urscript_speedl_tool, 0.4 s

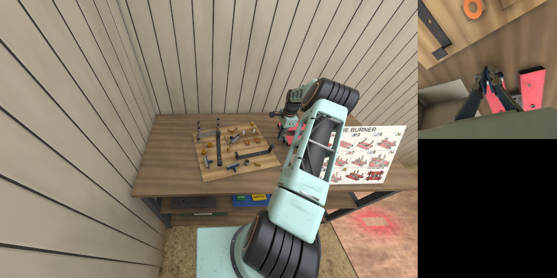R 433 674 615, 11 99 0, -2 0 100, 5. Base. Head -2 48. Camera 728, 0 75 66, 100 0 0

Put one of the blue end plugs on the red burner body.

speedl(in_tool([-0.003, 0.002, 0.027, 0.00, 0.00, 0.00]), a=5)
rq_move(255)
set_base([0.000, 0.000, 0.000])
set_head([0.00, 0.00])
